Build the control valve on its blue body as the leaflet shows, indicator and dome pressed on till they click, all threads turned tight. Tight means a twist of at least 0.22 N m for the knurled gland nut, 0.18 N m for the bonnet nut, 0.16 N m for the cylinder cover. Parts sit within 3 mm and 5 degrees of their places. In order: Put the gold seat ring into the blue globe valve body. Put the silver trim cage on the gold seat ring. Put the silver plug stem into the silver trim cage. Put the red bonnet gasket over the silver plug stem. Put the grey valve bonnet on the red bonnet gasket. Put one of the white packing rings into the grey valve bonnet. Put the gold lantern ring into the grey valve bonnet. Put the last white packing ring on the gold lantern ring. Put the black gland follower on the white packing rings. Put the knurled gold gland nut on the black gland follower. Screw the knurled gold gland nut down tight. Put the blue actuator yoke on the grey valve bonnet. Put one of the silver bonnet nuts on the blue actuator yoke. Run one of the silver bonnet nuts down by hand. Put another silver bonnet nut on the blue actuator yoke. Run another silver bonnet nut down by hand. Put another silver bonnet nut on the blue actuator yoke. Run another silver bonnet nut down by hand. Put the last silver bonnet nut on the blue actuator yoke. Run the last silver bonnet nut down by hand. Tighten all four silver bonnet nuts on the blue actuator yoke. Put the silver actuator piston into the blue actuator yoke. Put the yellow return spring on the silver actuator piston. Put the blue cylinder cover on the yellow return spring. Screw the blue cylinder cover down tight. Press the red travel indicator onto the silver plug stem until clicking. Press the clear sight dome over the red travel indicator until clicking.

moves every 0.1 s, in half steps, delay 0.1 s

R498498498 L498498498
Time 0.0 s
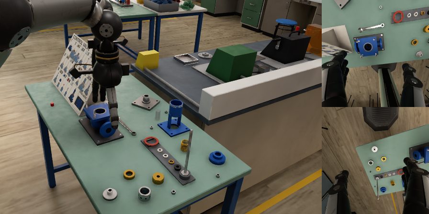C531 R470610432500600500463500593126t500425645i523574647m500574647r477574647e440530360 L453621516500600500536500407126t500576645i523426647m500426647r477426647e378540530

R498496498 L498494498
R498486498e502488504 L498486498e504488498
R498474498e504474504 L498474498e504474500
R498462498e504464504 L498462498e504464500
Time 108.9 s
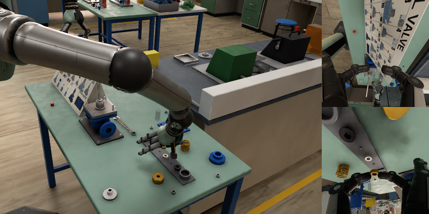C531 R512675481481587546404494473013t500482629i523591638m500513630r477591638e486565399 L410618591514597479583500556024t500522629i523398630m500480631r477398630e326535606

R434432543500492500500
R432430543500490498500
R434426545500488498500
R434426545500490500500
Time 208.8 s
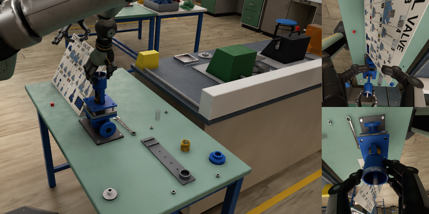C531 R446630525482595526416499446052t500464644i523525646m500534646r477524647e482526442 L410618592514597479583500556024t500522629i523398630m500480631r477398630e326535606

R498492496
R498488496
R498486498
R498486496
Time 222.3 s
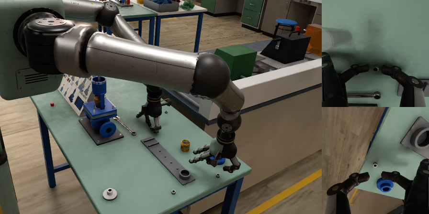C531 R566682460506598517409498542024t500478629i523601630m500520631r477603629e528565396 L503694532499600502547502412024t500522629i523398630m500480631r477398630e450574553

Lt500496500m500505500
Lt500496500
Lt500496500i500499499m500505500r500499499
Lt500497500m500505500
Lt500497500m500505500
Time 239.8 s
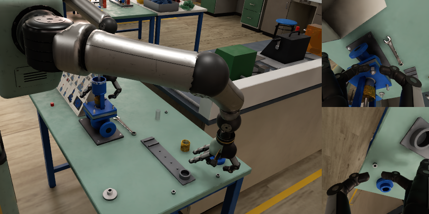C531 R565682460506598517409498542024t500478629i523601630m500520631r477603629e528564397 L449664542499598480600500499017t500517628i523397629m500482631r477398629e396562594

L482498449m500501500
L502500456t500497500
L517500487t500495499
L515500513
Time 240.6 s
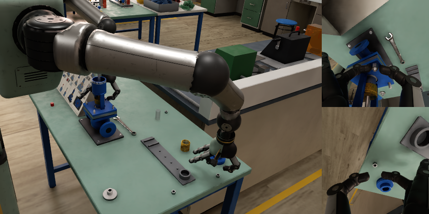C531 R565682460506598517409498542024t500478629i523601630m500520631r477603629e528564397 L450664539499598480600500498016t500517629i523397629m500484631r477398629e397563594

Lt500501500
L498500500m500499500
hold
R496504500 L500494500500504500500t500504500m500497500
R494522502 L504480504500512500500t500505500m500495500
R494534504 L514470511500518498500m500496500
R496522502 L531474522502512498500t500502500m500498500
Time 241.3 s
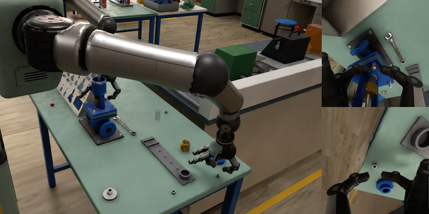C531 R565684460506598517409498542024t500478629i523601630m500520631r477603629e528566397 L450662539498598480600500494021t500520629i523397629m500481631r477398629e397561594

R498506500 L547482530502498500500
L554482537502482500500
L562482541502462500500m500501500
L568482545500436500500
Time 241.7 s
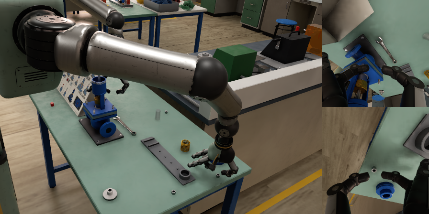C531 R565687460506598517409498542024t500478629i523601630m500520631r477603629e528568399 L460658545499598481600500495025t500522629i523397629m500479631r477398629e401559593

R498496500498500500500 L574482546500420500500e518500495
L578482544502414500500e528502491
R498498500 L582482540502412498500e535502490
L582488536500410500500
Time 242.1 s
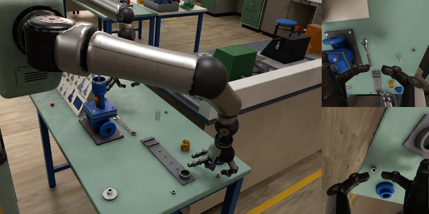C531 R565687460506599516409498542024t500478629i523601630m500520631r477603629e528567399 L476654555508598483587501548024t500522629i523397629m500480630r477398629e405559591

L587494530500410500500
L587508524502412500500
L583522518502414498500
L578540512502412498500
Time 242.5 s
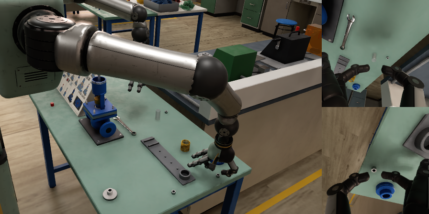C531 R565687460506599516409498542024t500478629i523601630m500520631r477603629e528567399 L496653563516598492538501593024t500522629i523397629m500480630r477398629e416561587

L568556509500410498500
L558568509500412498500
L548576508502414500500
L540580510502414498500
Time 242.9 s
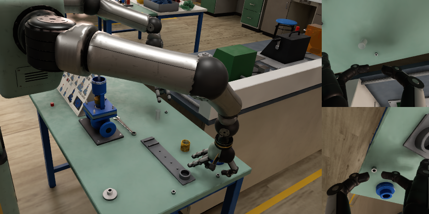C531 R565687460506599516409498542024t500478629i523601630m500520631r477603629e528567399 L512665565517598503471502596024t500522629i523397629m500480630r477398629e430571576

L531576512502420498500
L521568513500432498500
L516552509500446498500
L508534508502464498500
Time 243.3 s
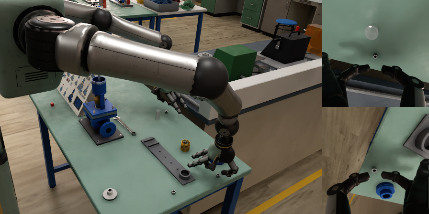C531 R565687460506599516409498542024t500478629i523601630m500520631r477603629e528567399 L520682568512599512422502563024t500522629i523397629m500480630r477398629e442583560

L504518504502480498500
hold
hold
hold
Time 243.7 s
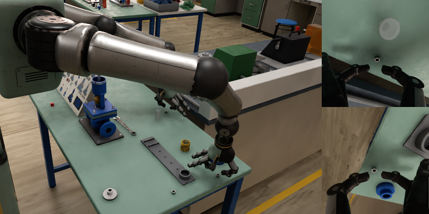C531 R565687460506599516409498542024t500478629i523601630m500520631r477603629e528567399 L522687569510598514412502547024t500522629i523397629m500480630r477398629e447587552

hold
L494498500
R498498502 L492496500
hold
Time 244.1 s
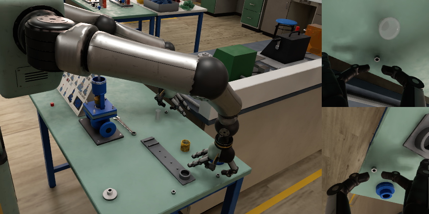C531 R565687460506599516409498542024t500478629i523601630m500520631r477603629e528567399 L522687569510598515412502548024t500522629i523397629m500480630r477398629e446587552

R496496502
hold
hold
R504514502
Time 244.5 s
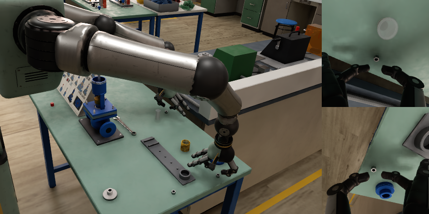C531 R565687461506599516409498542024t500478629i523601630m500520631r477603629e528567399 L521687569510598515412502548024t500522629i523397629m500480630r477398629e446587553

R508528506
R504526506
R498518504502500498500
R496510500
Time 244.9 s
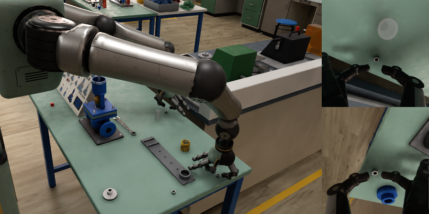C531 R566691461505599516409498542024t500478629i523601630m500520631r477603629e528571402 L521687569510598515412502548024t500522629i523397629m500480630r477398629e446587553

R496504498500500500500
hold
R498498500
Ri500502498
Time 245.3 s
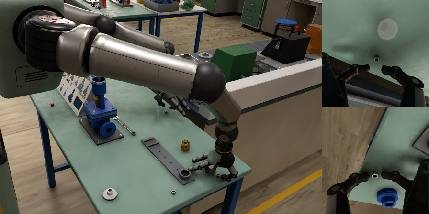C531 R566694462506598517410498543024t500478629i523601630m500520631r477603629e528572403 L521687569510598515412502548024t500522629i523397629m500480630r477398629e446587553

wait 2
R498498500i500503497
R498500502
R498500502
hold
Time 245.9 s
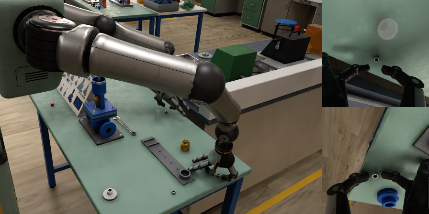C531 R566694462506598517410498543024t500478629i523602629m500520631r477603629e528572403 L521687569510598515412502548024t500522629i523397629m500480630r477398629e446587553

Ri500503497
hold
hold
R498500502i500501498
Ri500501499
R498500502i500499501
Ri500499501
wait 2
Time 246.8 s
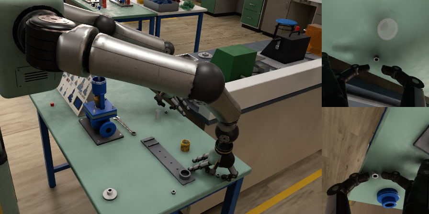C531 R566694462505598517409498542024t500478629i523602629m500520630r477603629e528572403 L521687569510598515412502548024t500522629i523397629m500480630r477398629e446587553

Rt500503500i500500499m500497500
Rt500505500m500495500
hold
Rm500495500
Rt500503500i500501499m500495500
Rm500495500
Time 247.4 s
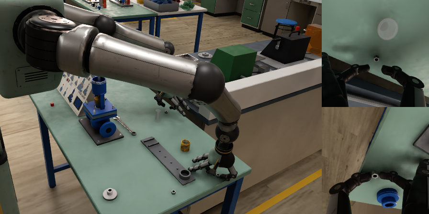C531 R566694462505598517409497542015t500483629i523602630m500515630r477603629e528572403 L521687569510598515412502548024t500522629i523397629m500480630r477398629e446587553

Rt500503500m500495500
Rt500499500m500499499
Rt500501499i500499501m500497498r500497503
Ri500496504m500496497r500494505
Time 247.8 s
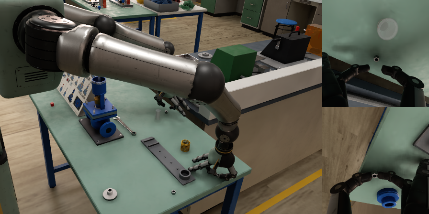C531 R566694462505598517409497542010t500484629i523601630m500512631r477603629e528572403 L521687569510598515412502548024t500522629i523397629m500480630r477398629e446587553

R498498498t500503499i500493506m500495498r500494505
R498494498i500492507r500494505
R498486500r500494505
R498476500t500503499i500492506m500495498r500494505
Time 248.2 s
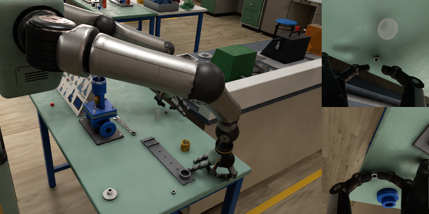C531 R566694462505598517409497542009t500484628i523600632m500511630r477597634e528572403 L521687569510598515412502548024t500522629i523397629m500480630r477398629e446587553

R498474500r500494504
R496480500t500502499m500496498r500498501
R498488502i500498501m500497499r500502499
R498492502r500501499
